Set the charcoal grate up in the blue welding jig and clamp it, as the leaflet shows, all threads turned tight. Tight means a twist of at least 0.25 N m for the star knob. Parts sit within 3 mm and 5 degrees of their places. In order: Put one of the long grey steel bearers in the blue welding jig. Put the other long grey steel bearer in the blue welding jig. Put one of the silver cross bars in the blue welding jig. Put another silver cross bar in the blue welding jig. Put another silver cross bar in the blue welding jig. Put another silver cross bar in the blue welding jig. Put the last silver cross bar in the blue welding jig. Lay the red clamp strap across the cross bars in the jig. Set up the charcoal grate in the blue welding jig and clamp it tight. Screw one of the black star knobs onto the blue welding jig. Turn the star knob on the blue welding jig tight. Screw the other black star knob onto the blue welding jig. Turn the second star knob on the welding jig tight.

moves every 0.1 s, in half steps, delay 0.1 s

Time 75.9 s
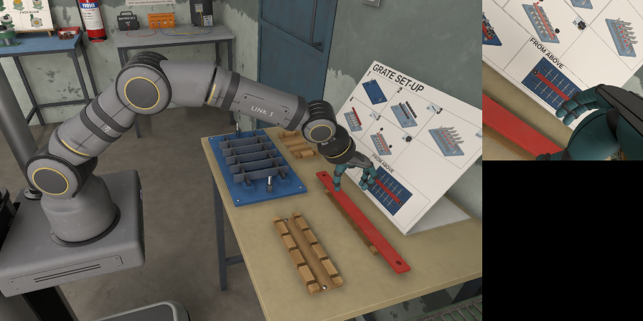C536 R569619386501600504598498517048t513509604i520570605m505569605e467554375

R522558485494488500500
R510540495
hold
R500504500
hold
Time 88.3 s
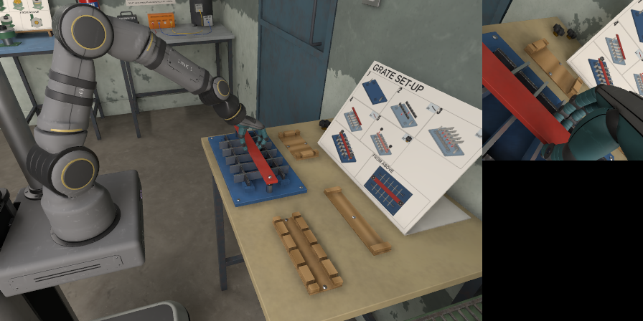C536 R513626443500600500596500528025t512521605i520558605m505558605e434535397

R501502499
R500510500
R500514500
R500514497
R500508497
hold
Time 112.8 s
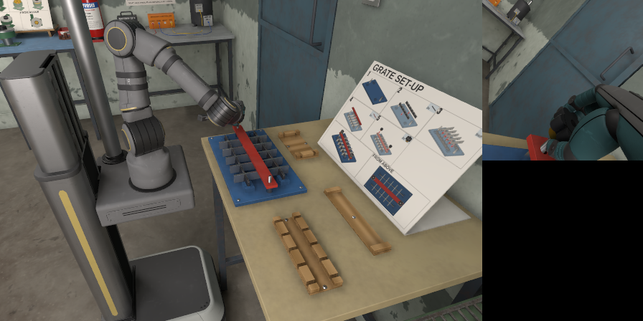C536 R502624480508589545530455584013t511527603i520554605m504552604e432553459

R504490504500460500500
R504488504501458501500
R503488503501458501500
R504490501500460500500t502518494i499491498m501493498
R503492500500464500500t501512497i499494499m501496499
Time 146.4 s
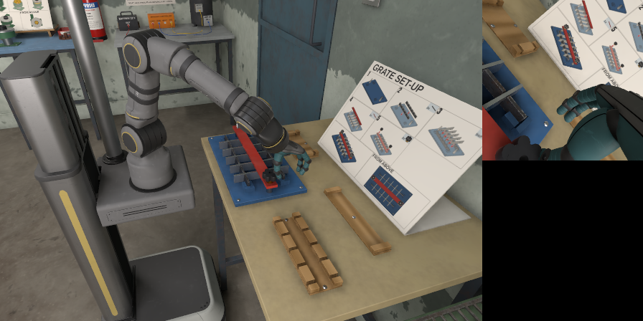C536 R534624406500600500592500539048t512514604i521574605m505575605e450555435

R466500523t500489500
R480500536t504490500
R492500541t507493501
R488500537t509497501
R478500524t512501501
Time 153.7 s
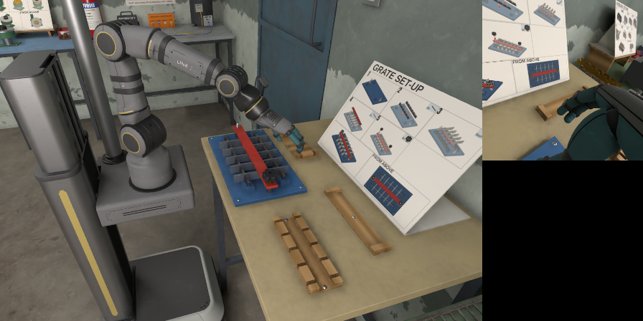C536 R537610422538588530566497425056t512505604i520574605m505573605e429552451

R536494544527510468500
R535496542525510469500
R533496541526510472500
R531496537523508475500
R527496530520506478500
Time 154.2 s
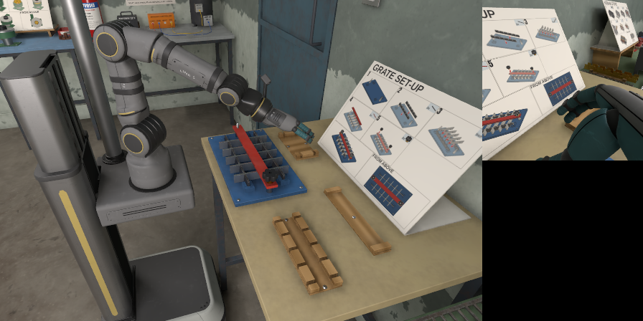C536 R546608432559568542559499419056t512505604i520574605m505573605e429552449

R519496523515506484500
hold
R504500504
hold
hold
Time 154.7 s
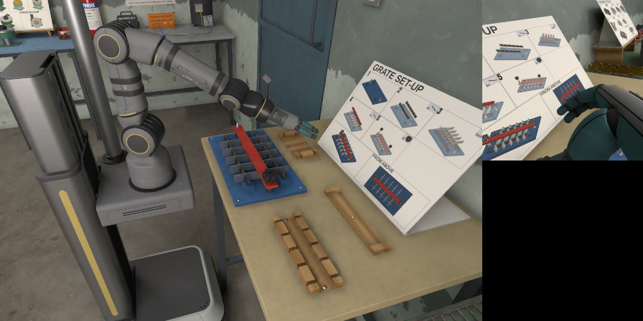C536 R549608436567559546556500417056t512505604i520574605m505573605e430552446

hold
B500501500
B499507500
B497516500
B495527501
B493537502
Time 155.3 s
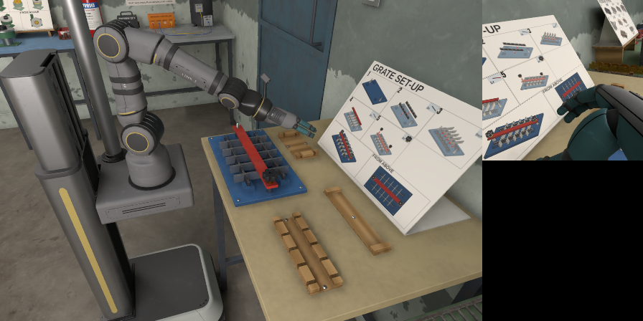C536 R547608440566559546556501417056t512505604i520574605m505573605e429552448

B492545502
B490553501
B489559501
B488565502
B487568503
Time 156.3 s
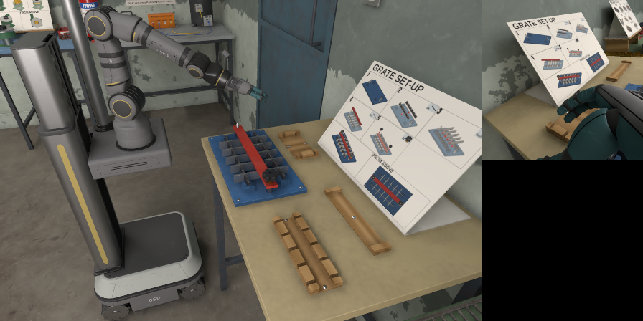C536 R518608499566559547558500418056t512505604i520574605m505573605e401552503

B490554501
B491546501
B493538501
B495528501
B497518501
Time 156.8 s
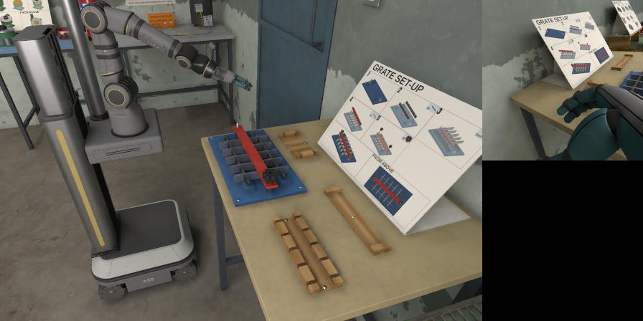C536 R506608521566559547558500418056t512505604i520574605m505573605e388552527

hold
B504503505
B512503514
B522505525
B530508535
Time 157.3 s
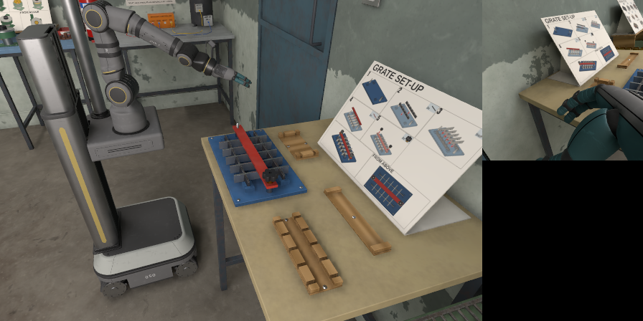C536 R508607529564559549560500420056t512505604i520574605m505573605e388552533

B538511544
B546513553
B552515561
B558517568
B562519573
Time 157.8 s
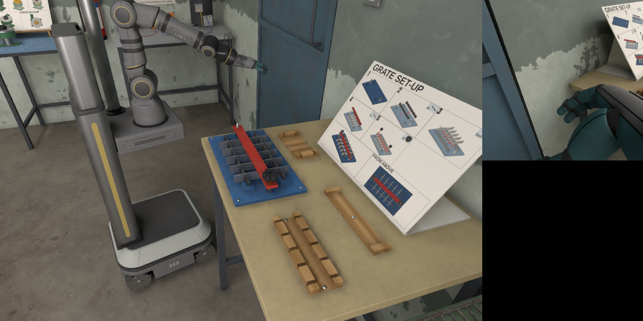C536 R524608567554559560574500433056t512505604i520574605m505573605e404552547

B566521577
B568522580
B569522581
B569522581
B568522579
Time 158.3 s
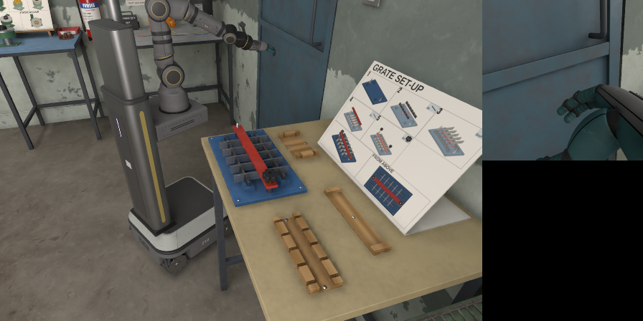C536 R535608631535559573590500456056t512505604i520574605m505573605e426552577

B565521576
B561519572
B557517567
B551515560
B544513552
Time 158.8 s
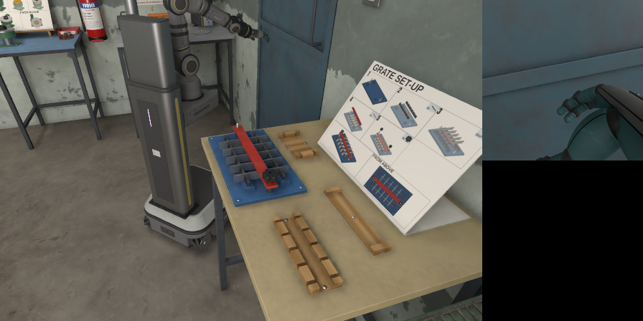C536 R529608690515559579598500481056t512505604i520574605m505573605e437552610

B537511543
B529508533
B520505523
B511502513
hold
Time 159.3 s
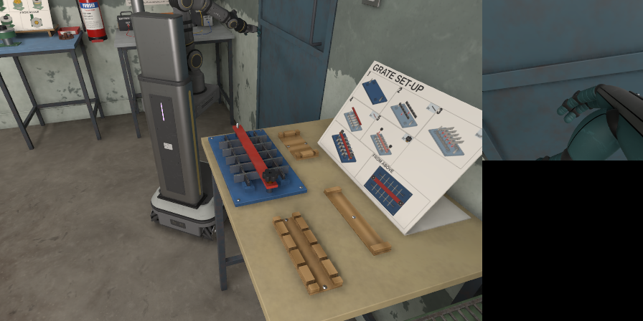C536 R521608718505559580600500494056t512505604i520574605m505573605e440552629

hold
hold
hold
hold
R501502501
R501506501
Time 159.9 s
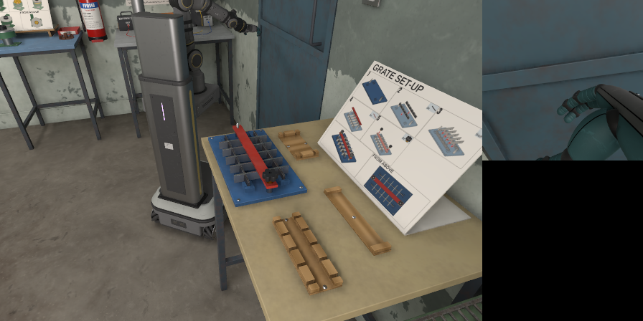C536 R520608718505559581600500494056t512505604i520574605m505573605e440552630

R501514501e500514500
R501520499e497524500
R500528500e497534500
R503534500e499538499
R501544501e500544500
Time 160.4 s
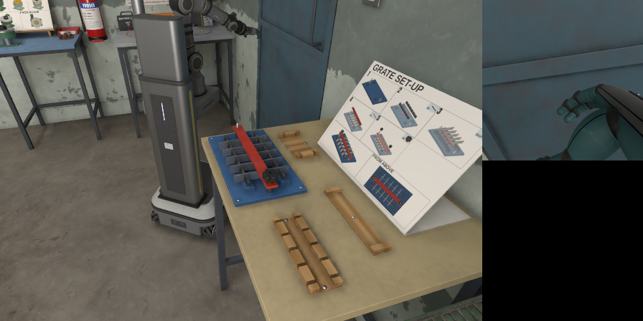C536 R520612718505559581600500494056t512505604i520574605m505573605e440555630

R501552501e501548501
R501556501e506548500
R501560501e508548500
R503558500e507548498
R501552499e501550499
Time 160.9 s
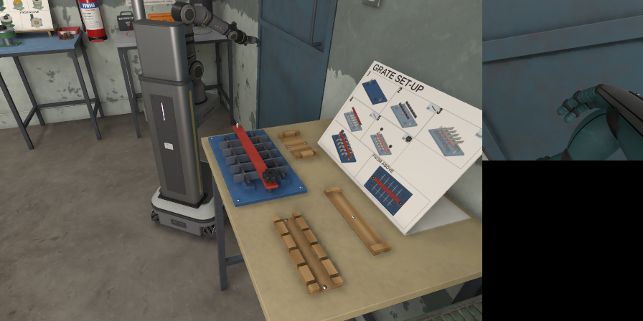C536 R520624718505559581600500494056t512505604i520574605m505573605e441566630

R501548499e499550499
R500546500e497550500
R501548501e500550500
R501550501e500550500
R501552501e501550501
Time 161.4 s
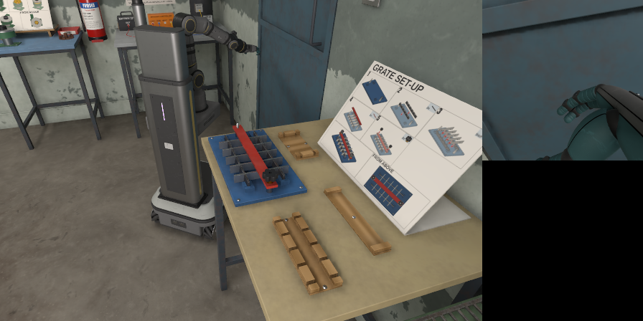C536 R520636718505559581600500494056t512505604i520574605m505573605e441577630

R501550501e500550500
R501550501e500550500
R500552500e501550499
R500550500e500550500
R500548500e500550500
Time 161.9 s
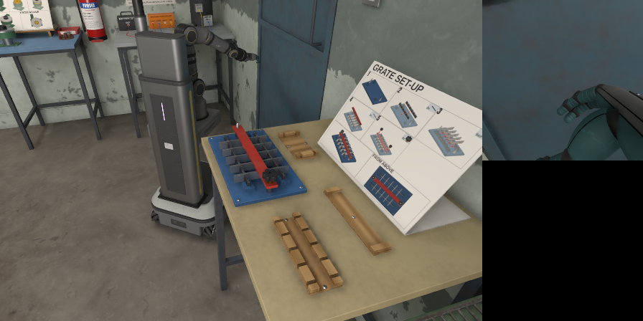C536 R520647718505559581600500494056t512505604i520574605m505573605e441589630

R501546501e499550501
R501550501e501550501
R501550501e500550500
R501550499e500550500
R500548500e499550499
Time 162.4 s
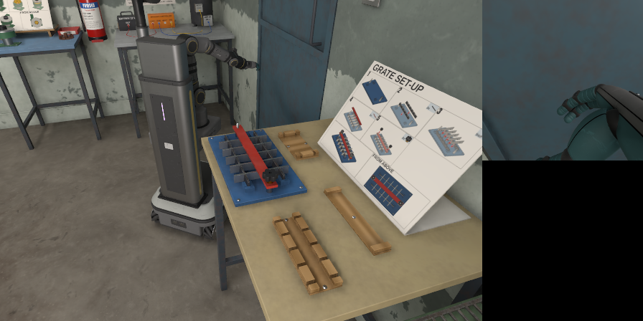C536 R521659718505559581600500494056t512505604i520574605m505573605e441600630

R501550501e500550500
R501550501e500550500
R501552501e501550501
R500550500e500550500
R500550500e500550500
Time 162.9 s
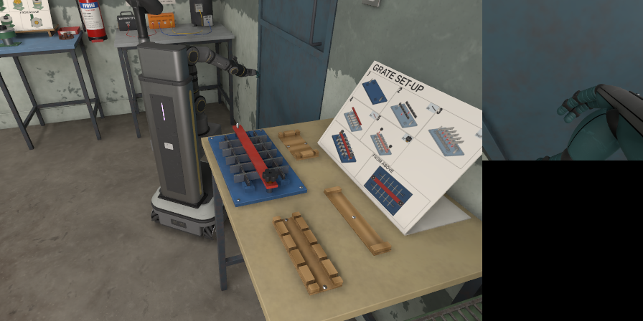C536 R521670718505559581600500494056t512505604i520574605m505573605e441612630

R500548500e499550499
R501548501e500550500
R501548501e500550500
R503550500e500550500
R501552499e500550500
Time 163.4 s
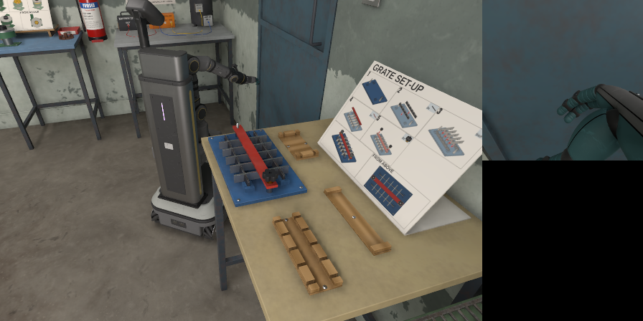C536 R520681718505559581600500494056t512505604i520574605m505573605e441623630

R500550500e500550500
R500550500e500550500
R501550501e500550500
R501552501e501550501
R501550501e500550500
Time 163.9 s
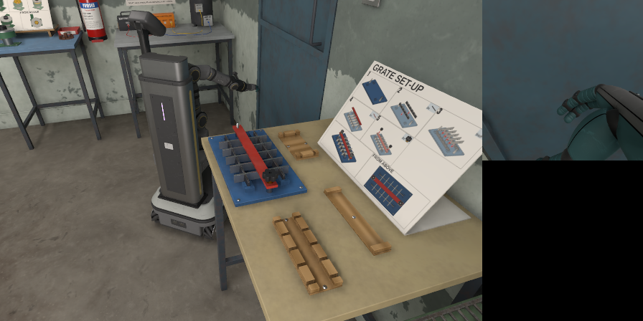C536 R521693718505559581600500494056t512505604i520574605m505573605e441634630

R500550500e500550500
R500548500e499550499
R500544500e496550502
R501538501e492550500
R503530500e493540502
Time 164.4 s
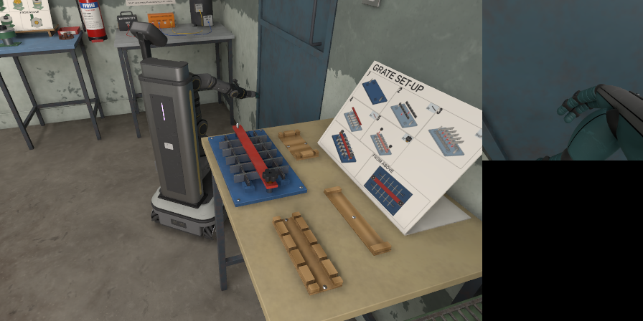C536 R521704718505559581600500494056t512505604i520574605m505573605e441646630

R500522500e496528502
R500512500e497514500
hold
hold
hold
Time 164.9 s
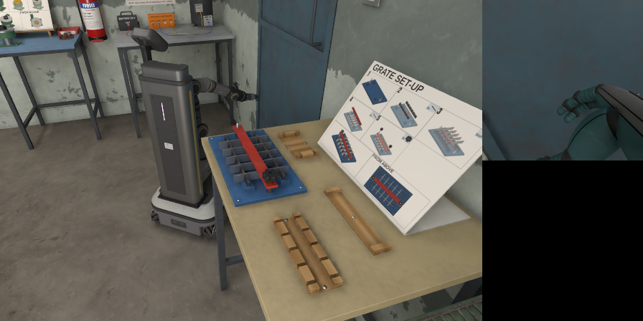C536 R521707718505559581600500494056t512505604i520574605m505573605e440652630

R497526503
R496552504500502500500
R492584509
R489602509500502500500
R486618512500502500500
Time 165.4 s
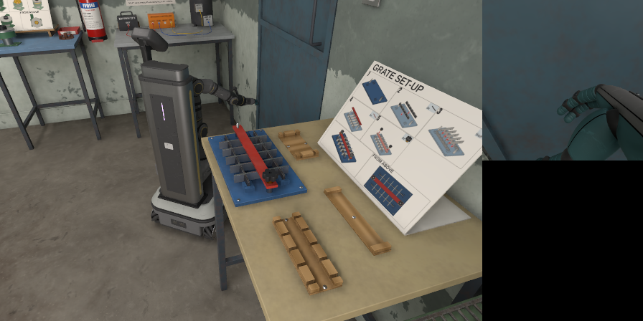C536 R520718719505559580600500493056t512505604i520574605m505573605e444652632

R486626512
R486632512500504500500e535524613
R485632511e534536623
R485632511500504500500
R486632512
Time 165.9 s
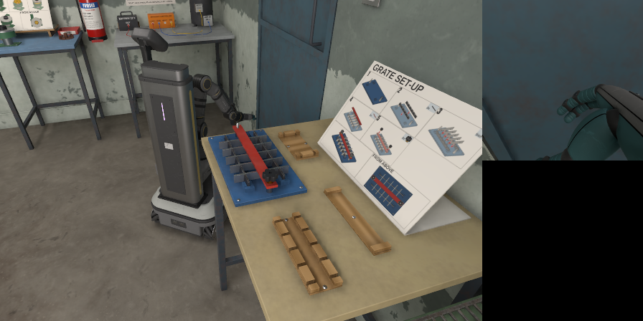C536 R516746722507559580600500491056t512505604i520574605m505573605e452656653

R486632512500504500500
R486632512
R485632511500504500500
R485632511
R485632511500504500500
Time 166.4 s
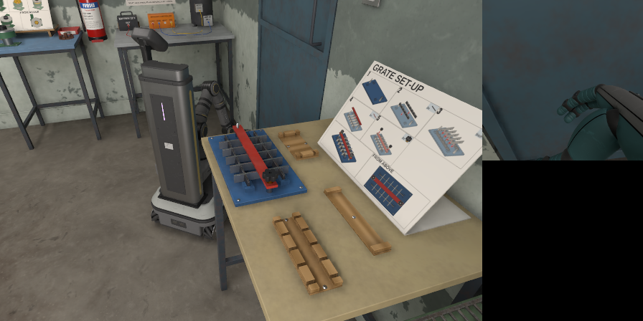C536 R513777724509559580599500489056t512505604i520574605m505573605e460674679

R485632511
R486630509500504500500e509624552
R486628506
R487624502
R488620495
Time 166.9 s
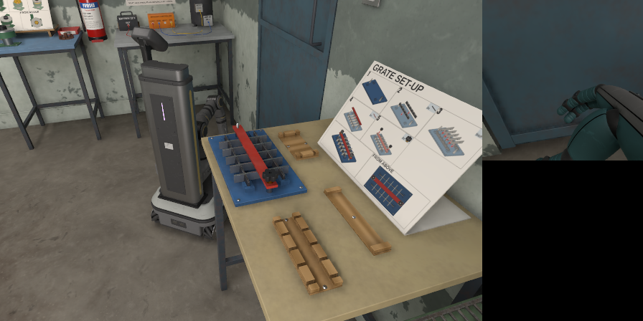C536 R510807727511559580599500487056t512505604i520574605m505573605e464702693

R490616491
R491612486500502500500
R492608485
R494604483
R495592485e493590478
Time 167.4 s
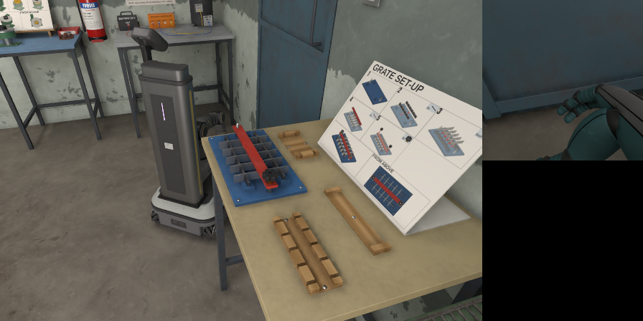C536 R508833725512558580599500486056t512505604i520574605m505573605e466728694

R495576487
R497546492
hold
hold
hold
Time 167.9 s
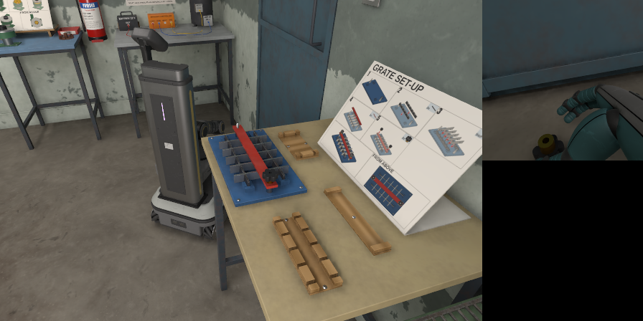C536 R507846722512558580599500486056t512505604i520574605m505573605e465743689

R502514510
R502530518
R502536518
R501530514
R499518507
R500508503
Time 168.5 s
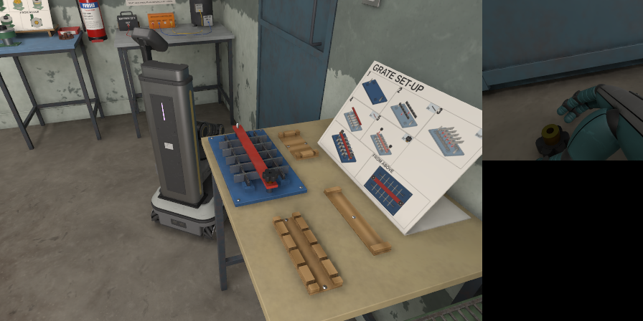C536 R508851725512558580599500485056t512505604i520574605m505573605e465749687

hold
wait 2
R500504500t500507500i500495500m500495500
R500506500
Ri500495500m500495500
Rt500505500i500495500m500495500
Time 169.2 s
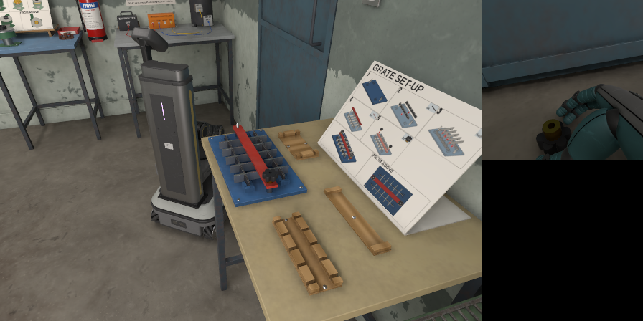C536 R508853726512559580599500485048t512509604i520571605m505570605e465750686

Rt500504500i500495500
Rt500504500i500495500m500495500
Rt500504500i500495500m500495500
Ri500495500m499495500
Rt500499500i500501500m499495500
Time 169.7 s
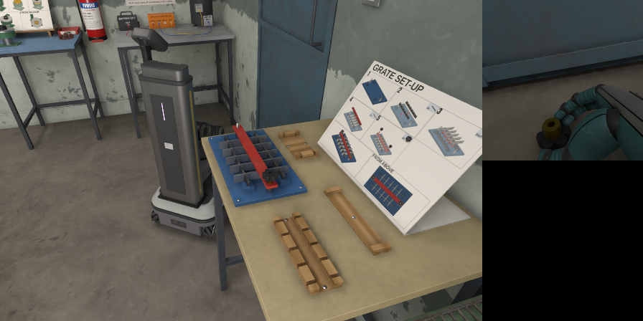C536 R508853726512559580599500485037t512515604i520564605m506566605e465751686

Ri500501500m499495500
Rm500494500
hold
Ri500499500m499499499
Rt501508499i500496499m499496498
R499492501t501516498i499492499m499493498
R500480500t502520496i499491498m499490497
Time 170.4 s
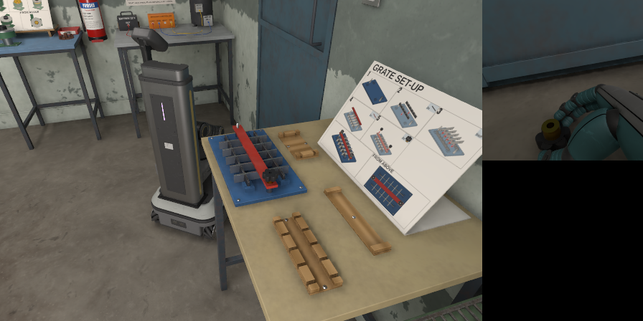C536 R508853726512558580599500486037t512514604i520564605m506563605e465751686

R500464500t501515497i499493499m499492498
R500454500t500508499i500496500
R500448500t500509498i500495499m500491497
R501450501t500510498m501490497
R501466501t500511498
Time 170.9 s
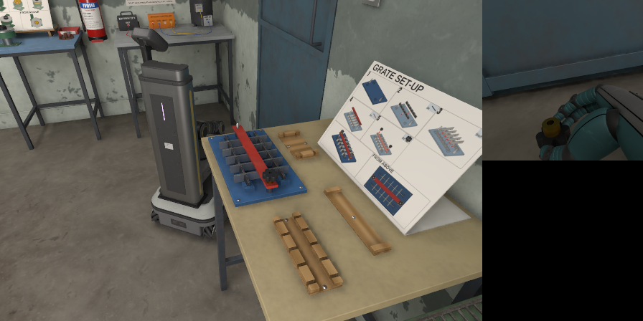C536 R508845725512559580599500486030t513518604i520558605m505563605e465743689

Rt500512498m500489498
Ri499497500
Rm500489497
hold
R500496500
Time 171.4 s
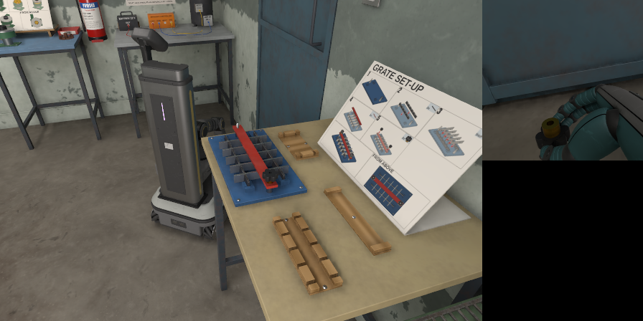C536 R508841726512559580599500486029t512518604i520557605m505563606e466738691

R500478500
R500456500
R500428500500498500500
R500410500e492410520
R501392499499494501500t500513497m500489496
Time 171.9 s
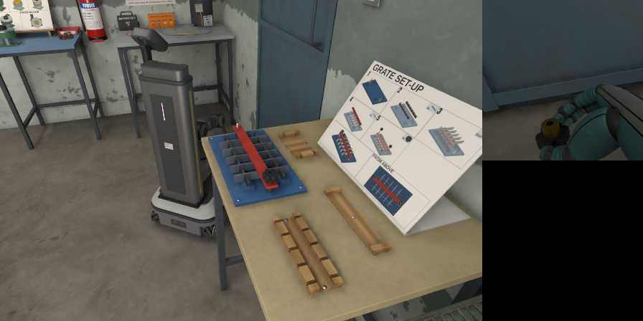C536 R508834726512559580599500486029t512518604i520557605m505563606e466732693

R503382497497492500500t500515497i499496499m500488496
R503378494499486499500t501517496i499495499m500487496
R504376493499484499500t501518495m500486495
R504376493499482499500
R504376493497482500500
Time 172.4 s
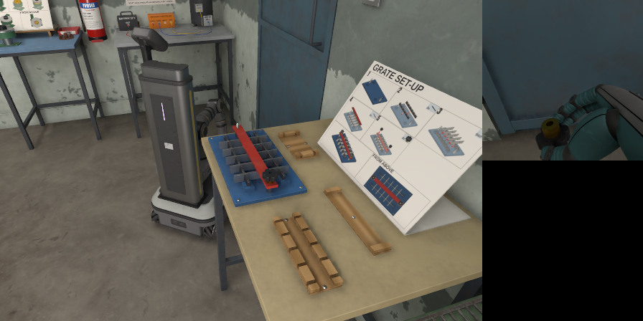C536 R508808724505560580600500494029t512519604i520557605m505563606e465706694

R504376493497482500500e482382454
R504376493497482500500
R504376493497482500500
R504376493497482500500
R504376493499482499500
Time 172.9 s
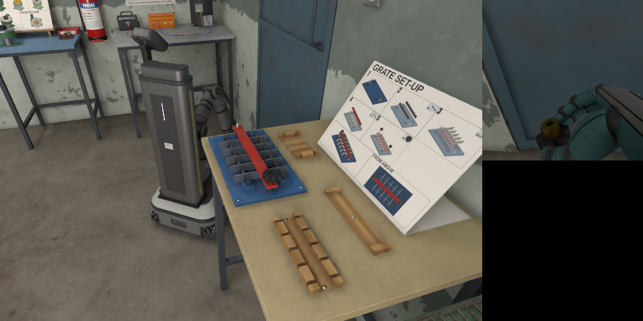C536 R508779723494562578600499508028t511519604i520557605m506563606e461678683

R504376493499482499500t503517496
R504376493499482501500
R505376494499482501500
R505376494497482500500t502515496i499493498m499490497
R505376494497482500500i500494499m500496500
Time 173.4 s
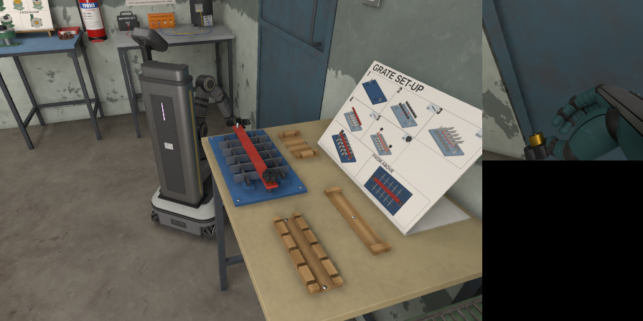C536 R508751721483563576598500521007t514532601i519553604m505551602e455658657

R504376493497482500500t499489504i501503501m500504503
R503412494499486499500t498491505i501501502m500501504
R503456497499492499500t499494504i501500502m500500503
Rt499501501m500497501
Rt500505500i500495500m500495500
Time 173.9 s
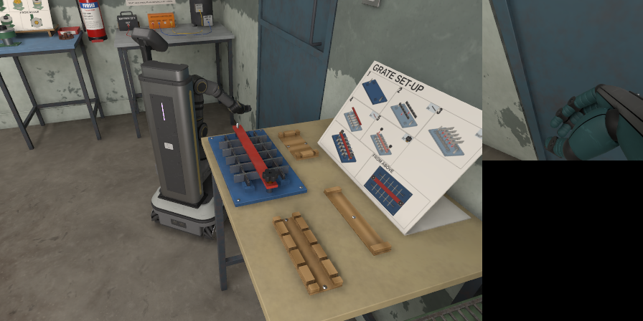C536 R509729719476564573595500532010t513528604i520551605m505550605e448652637

Rt500505500i500494500m500494500
R500500500t500504500i500494500m500495500
Rt500504500i500494500m500496500
Rt500505499i499496499m500497499
Rt501512495i498494497m500494496
